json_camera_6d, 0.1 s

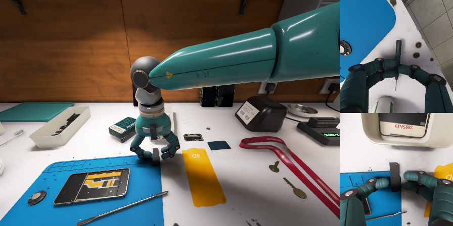R -39 128 372, 2 88 48, 99 -8 10, 26, tips 0 -22 130, 12 21 130, -12 21 131. L -376 210 222, 1 87 49, -64 38 -67, 2, tips 0 11 130, 12 -8 131, -12 -8 131. Base. Head -1 29. Camera 1047, 0 -88 -48
{"right": {"position": [-0.039, 0.128, 0.372], "rotation": [-0.125, -0.478, 0.870, 0.992, -0.076, 0.100], "gripper": 0.026, "thumb": [0.000, -0.022, 0.130], "index": [0.012, 0.021, 0.130], "middle": [-0.012, 0.021, 0.131]}, "left": {"position": [-0.376, 0.210, 0.222], "rotation": [0.770, 0.308, -0.558, -0.638, 0.382, -0.669], "gripper": 0.002, "thumb": [0.000, 0.011, 0.130], "index": [0.012, -0.008, 0.131], "middle": [-0.012, -0.008, 0.131]}, "base": [0.000, 0.000, 0.000], "head": [-0.010, 0.498]}

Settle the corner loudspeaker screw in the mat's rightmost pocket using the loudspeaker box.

{"right": {"position": [-0.041, 0.124, 0.380], "rotation": [-0.118, -0.478, 0.870, 0.993, -0.073, 0.094], "gripper": 0.026, "thumb": [0.000, -0.022, 0.130], "index": [0.012, 0.021, 0.130], "middle": [-0.012, 0.021, 0.131]}, "left": {"position": [-0.376, 0.210, 0.222], "rotation": [0.770, 0.308, -0.559, -0.638, 0.382, -0.669], "gripper": 0.000, "thumb": [0.000, 0.007, 0.127], "index": [0.012, -0.003, 0.128], "middle": [-0.012, -0.004, 0.129]}, "base": [0.000, 0.000, 0.000], "head": [-0.010, 0.495]}
